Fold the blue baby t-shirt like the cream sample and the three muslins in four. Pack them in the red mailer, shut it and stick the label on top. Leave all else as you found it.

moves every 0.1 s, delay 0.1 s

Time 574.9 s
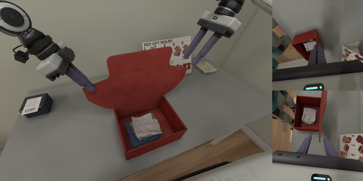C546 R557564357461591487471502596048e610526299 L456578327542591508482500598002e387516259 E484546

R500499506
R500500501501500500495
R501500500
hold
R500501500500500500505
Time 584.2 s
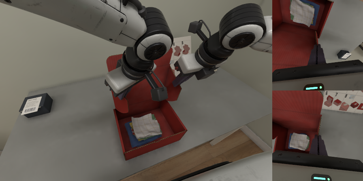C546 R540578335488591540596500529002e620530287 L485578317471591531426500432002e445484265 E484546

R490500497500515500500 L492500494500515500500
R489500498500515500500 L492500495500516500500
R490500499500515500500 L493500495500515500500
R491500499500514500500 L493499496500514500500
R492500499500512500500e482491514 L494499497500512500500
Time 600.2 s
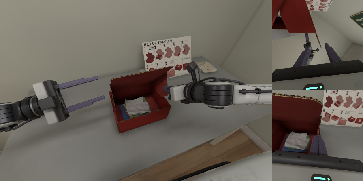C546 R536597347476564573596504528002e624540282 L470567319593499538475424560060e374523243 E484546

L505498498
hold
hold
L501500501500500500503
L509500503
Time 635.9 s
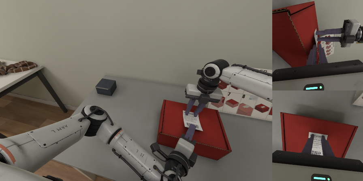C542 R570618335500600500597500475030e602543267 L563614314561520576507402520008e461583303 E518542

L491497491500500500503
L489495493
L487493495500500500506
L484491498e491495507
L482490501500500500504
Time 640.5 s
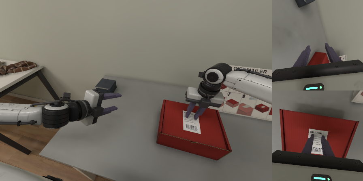C542 R569619331501600505596500472030e606543263 L476602342551553568532415542060e372542280 E518542

R497495490
R495497483
R497502486
R498505494
R500506498
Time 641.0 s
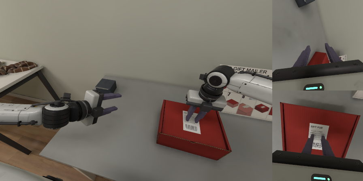C542 R567619326501600505596500473030e609542261 L476602342551553568532415542060e372543281 E518542

R500504500
hold
hold
R500499500
R500496498
R498495490
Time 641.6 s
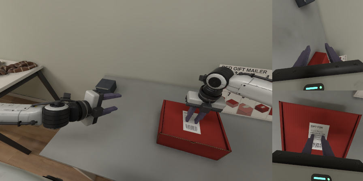C542 R567619325501600505596500473030e609543261 L476602342551553568532415542060e372543280 E518542

R496497483
R496501487
R498505494
R499506498
R500505499
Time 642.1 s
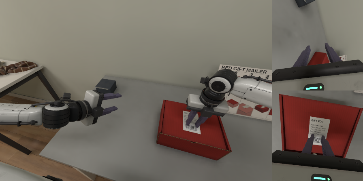C542 R566619320501600505596500472030e612543258 L476602342551553568532415542060e372543280 E518542

hold
R500502500
R500499500
R500496498
R497495491
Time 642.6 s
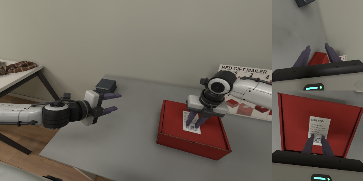C542 R566619320501600505596500473030e612543258 L476602342551553568532415542060e372543280 E518542

R495497484
R497501487
R499505494
R500506498
R500505500
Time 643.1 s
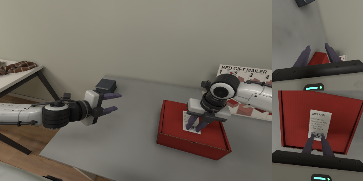C542 R565620315501600505596500473030e614543256 L476602342551553568532415542060e372543280 E518542

hold
hold
hold
R500498500e499495502
R500493500 Le500499501
R500489501
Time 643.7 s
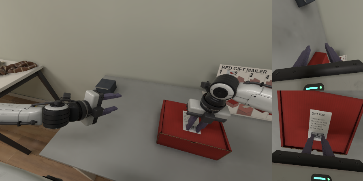C542 R565619315501600504596500473030e614541256 L476601342551553568532415542060e372542280 E518542

R500489501500501500508
R498491502499507500500
R495490503499513501516
R492489505500516501500
R489489508500517500524
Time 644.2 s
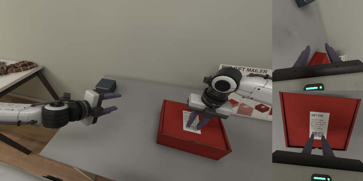C542 R564614315501600504593501463030e613539257 L476602342551553568532415542060e372542281 E518542

R485490511500517500500
R482491512500516501508
R482492513500516501500
R482492513500516500508
R481494513500516500500
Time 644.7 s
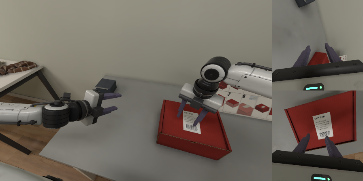C542 R556609321501600503577501436062e606538264 L476602342551553568532415542060e372542281 E518542

R481497513500517501507
R482499513500517501500
R482500514500517500507
R480501515500517500500e478499513
R479502515500517501507e477499513
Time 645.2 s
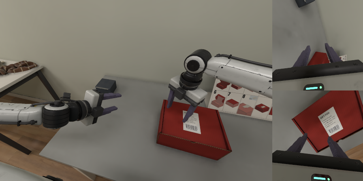C542 R546607328501600502553501415084e595538271 L476602342551553568532415542060e372542281 E518542

R479502515500518501500e476500512
R479502515500518501507
R480502515501517500500
R482503515501517500507
R485504513500517501500
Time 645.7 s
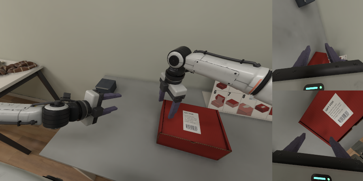C542 R534608337501600501521501402098e582538278 L476602342551553568532415542060e373542281 E518542

R488504511500517501500
R491506509501515500500
R492509507501513500503
R494513506500511500500
R495517506500511500500
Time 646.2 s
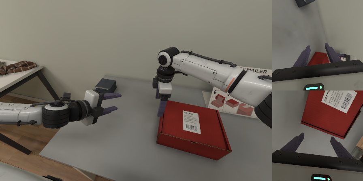C542 R528611342500600500492500400108e572540281 L476602342551553568532415542060e373542281 E518542

R496518505500511501500
R497517503500511501500
R499517502
R500517501501502500505e499504500
R500517500e500505500
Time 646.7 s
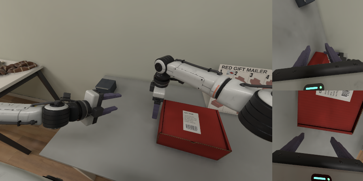C542 R526620344500600499473499404108e567546282 L476602342551553568532415542060e372542281 E518542

R501516500
R502517499
R503516499500500500497
R502511499
hold
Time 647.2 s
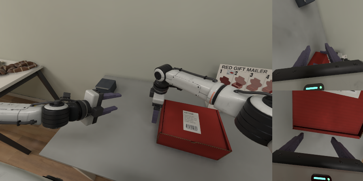C542 R527629344500600500473500404113e567550281 L476601342551553568532415542060e372542281 E518542

hold
hold
hold
hold
R505500499
R510500498
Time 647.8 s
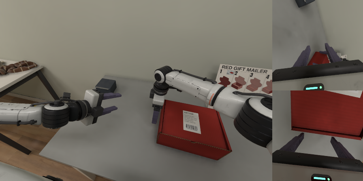C542 R527630344500600500473500404110e567550281 L476602342551553568532415542060e372542281 E518542

R511500498
R509500498
R507500497
R507500496
R510500495
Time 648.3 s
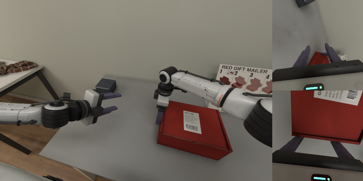C542 R532630342499600500473500404110e572550280 L476602342551553568532415542060e373542281 E518542

R512500494
R514500492
R517500490
R521500489e523497492
R523500487e524496491
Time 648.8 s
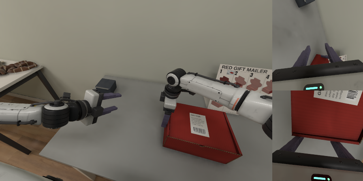C542 R541630338500600501473500404110e583550276 L476602342551553568532415542060e372542281 E518542

R526500485500499500500e527496489
R528501484e528497487
R530501484
R530500483499500500500
R530500483
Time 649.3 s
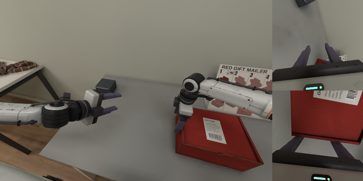C542 R555630330500600501474501403110e596548270 L476602342551553568532415542060e372542281 E518542

R529501484
R529501484
R530500483
R530500483e520496481
R529500484e519495480
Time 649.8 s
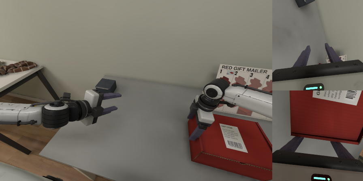C542 R571630321500600501474501403110e609548260 L476602342551553568532415542060e372542281 E518542

R529500484499499500500e518497479
R530500484e517496479
R530500483
R530500483
R530500484
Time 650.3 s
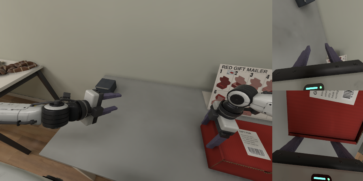C542 R587630312500600500475500403110e619545248 L476601342551553568532415542060e372542280 E518542

R530501484
R530501484
R530500483
R529500484
R529500484
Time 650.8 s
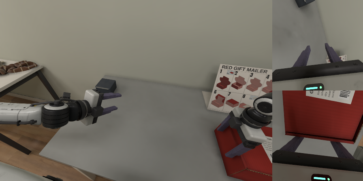C542 R603630303500600500475500403110e626545235 L476601342551553568532415542060e372542280 E518542

R530500484e508494478
R530500484
R529500484
R529500483
R530500483
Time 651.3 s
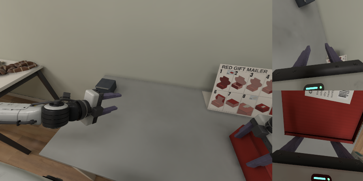C542 R619630295500600500475500403110e630543224 L476601342551553568532415542060e372542280 E518542

R529500484
R527501485
R525501486
R523500487
R521500489
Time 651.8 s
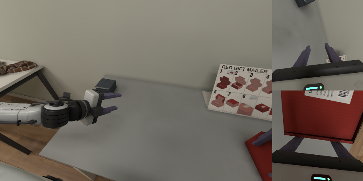C542 R635630286500600500475500403110e632543213 L476601342551553568532415542060e372542280 E518542

R517500491
R515500492
R513500493
R511500494
R508500496
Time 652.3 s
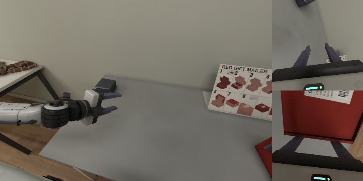C542 R643630281500600500475500403110e632543210 L476601342551553568532415542060e372542281 E518542

R505500497
R503500498
hold
hold
hold
hold
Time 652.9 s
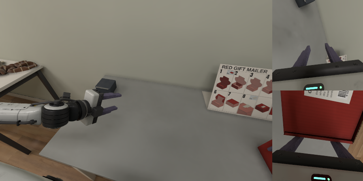C542 R644630281500600500475500403110e632543209 L476601342551553568532415542060e372542281 E518542

E488500
E463498
E429495
E397493
E373492
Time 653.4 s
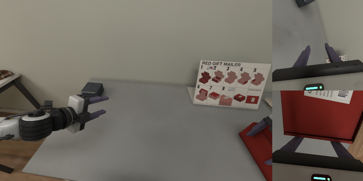C541 R627631314500600500499500400110e633543242 L449602333533553578520415549060e364542248 E504541

E361491
E362491
E377492
E404493
E439496
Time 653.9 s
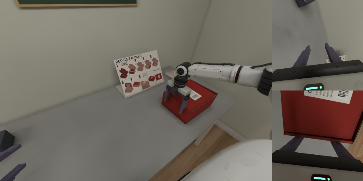C539 R550632374500600500560500420110e598544320 L396603282479553582487415551060e379543162 E467539

hold
hold
hold
hold
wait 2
R497500497
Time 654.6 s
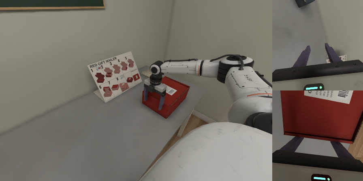C538 R527632380500600500571500430110e583544334 L389603265467553578479415548060e391543144 E458538

R493499494
R491498491e497496502
R490496489
R488495488
R487493487
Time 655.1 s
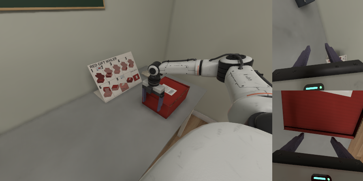C538 R523631376500600500571500430110e582544334 L389603265467553578479415548060e391543144 E458538

R485490484
R484487482
R483484481
R482482479
R480479477
